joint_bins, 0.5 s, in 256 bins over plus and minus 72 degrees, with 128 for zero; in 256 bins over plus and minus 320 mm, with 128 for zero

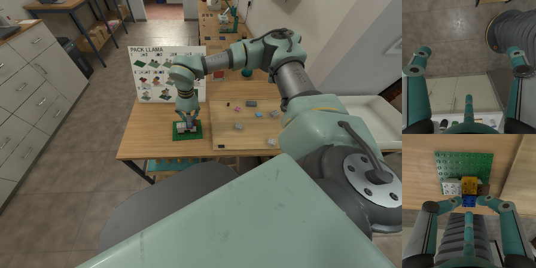R joints 93 37 -103 109 -120 95 2, 469 -162 963, 0 0 -100, -76 -65 0, 31, tips 0 -23 146, 21 13 146, -20 12 146. L joints 17 109 0 121 -104 117 -99, 291 449 1166, 0 0 -100, 0 -100 0, 142, tips 0 82 147, 71 -41 147, -71 -41 147. Torso joints 418. Base. Head -27 56. Camera 88 -30 1440, 50 -25 -83, -45 -89 0

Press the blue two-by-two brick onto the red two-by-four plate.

128 128 128 128 128 128 128 28 128 131 128 126 126 128 130 127 128 128 128 128 128 128 128 128 255 128 128 128 128 128 128 128 128 128 128 128 128 128 128 128
